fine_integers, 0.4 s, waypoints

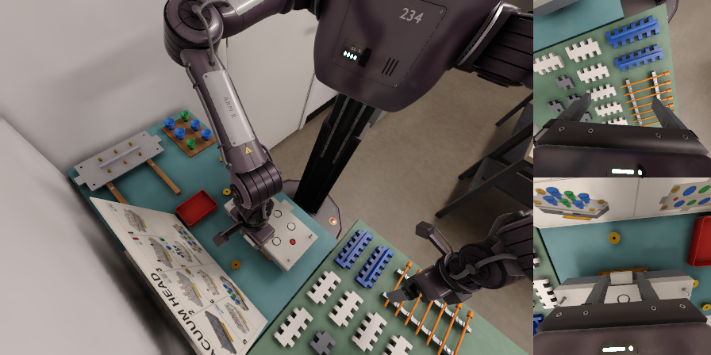R 484 -52 91, -2 0 -100, -21 -98 0, 50. L 401 331 182, 0 0 -100, -82 57 0, 110. Base. Camera 690 57 740, -51 -23 -83, -53 84 9
48380,-5227,9122,-31224,3379,273,4959,40093,33051,18179,14526,-27845,44,11000,0,0,0

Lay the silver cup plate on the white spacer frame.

48499,-11057,12122,-31113,3382,457,2560,40093,33051,18179,14408,-27909,38,11000,-28,27,0
